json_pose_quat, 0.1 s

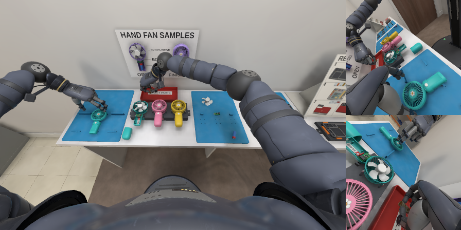R 615 109 57, 19 -5 -98, 5 100 -4, 3, tips 18 33 107, 18 58 108, 7 45 63, -10 42 56, -22 42 51. L 489 376 73, 0 0 -100, 5 100 0, 88, tips 15 5 124, 23 -99 125, 6 -99 125, -10 -40 66, -21 -39 59. Base. Head -2 55. Camera 123 -2 523, 57 -2 -82, -4 -100 0
{"right": {"position": [0.615, 0.109, 0.057], "rotation": [0.098, 0.022, 0.995, -0.021], "gripper": 0.003, "thumb": [0.018, 0.033, 0.107], "index": [0.018, 0.058, 0.108], "middle": [0.007, 0.045, 0.063], "ring": [-0.010, 0.042, 0.056], "little": [-0.022, 0.042, 0.051]}, "left": {"position": [0.489, 0.376, 0.073], "rotation": [0.002, 0.023, 1.000, 0.002], "gripper": 0.088, "thumb": [0.015, 0.005, 0.124], "index": [0.023, -0.099, 0.125], "middle": [0.006, -0.099, 0.125], "ring": [-0.010, -0.040, 0.066], "little": [-0.021, -0.039, 0.059]}, "base": [0.000, 0.000, 0.000], "head": [-0.035, 0.959]}

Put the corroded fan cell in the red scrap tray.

{"right": {"position": [0.614, 0.109, 0.025], "rotation": [0.100, 0.021, 0.995, -0.021], "gripper": 0.000, "thumb": [0.018, 0.041, 0.103], "index": [0.019, 0.050, 0.104], "ring": [-0.011, 0.042, 0.056]}, "left": {"thumb": [0.015, 0.005, 0.125], "index": [0.023, -0.098, 0.126], "little": [-0.021, -0.039, 0.058]}, "head": [-0.033, 0.958]}
